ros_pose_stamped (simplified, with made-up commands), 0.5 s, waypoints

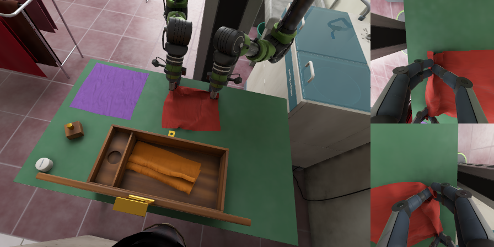R 323 -171 33, -23 0 -97, -97 5 23, 0, tips 0 -8 145, 12 6 145, -12 6 145. L 322 -6 35, -23 0 -97, 97 1 -23, 0, tips 0 7 144, 12 -6 145, -12 -6 145. Base. Camera 833 -68 651, -48 -3 -88, -20 98 8
right_pose: {position: {x: 0.3228, y: -0.1708, z: 0.0334}, orientation: {x: 0.686, y: -0.718, z: -0.079, w: 0.085}}
right_gripper: {position: 0.0000}
right_thumb: {thumb_x: 0.0000, thumb_y: -0.0078, thumb_z: 0.1445}
right_index: {index_x: 0.0115, index_y: 0.0060, index_z: 0.1448}
right_middle: {middle_x: -0.0115, middle_y: 0.0062, middle_z: 0.1450}
left_pose: {position: {x: 0.3218, y: -0.0056, z: 0.0347}, orientation: {x: -0.699, y: -0.705, z: 0.081, w: 0.082}}
left_gripper: {position: 0.0000}
left_thumb: {thumb_x: 0.0000, thumb_y: 0.0074, thumb_z: 0.1441}
left_index: {index_x: 0.0115, index_y: -0.0060, index_z: 0.1445}
left_middle: {middle_x: -0.0115, middle_y: -0.0057, middle_z: 0.1448}
base: {forward: 0.0000, left: 0.0000, turn_left: 0.000}

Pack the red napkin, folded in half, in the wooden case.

right_pose: {position: {x: 0.3271, y: -0.1708, z: 0.0249}, orientation: {x: 0.688, y: -0.719, z: -0.070, w: 0.076}}
right_thumb: {thumb_x: 0.0000, thumb_y: -0.0060, thumb_z: 0.1439}
right_index: {index_x: 0.0115, index_y: 0.0045, index_z: 0.1442}
right_middle: {middle_x: -0.0115, middle_y: 0.0044, middle_z: 0.1443}
left_pose: {position: {x: 0.3251, y: -0.0056, z: 0.0252}, orientation: {x: -0.701, y: -0.706, z: 0.076, w: 0.071}}
left_thumb: {thumb_x: 0.0000, thumb_y: 0.0062, thumb_z: 0.1437}
left_index: {index_x: 0.0115, index_y: -0.0046, index_z: 0.1440}
left_middle: {middle_x: -0.0115, middle_y: -0.0045, middle_z: 0.1444}
base: {forward: 0.0001, left: -0.0001, turn_left: 0.000}
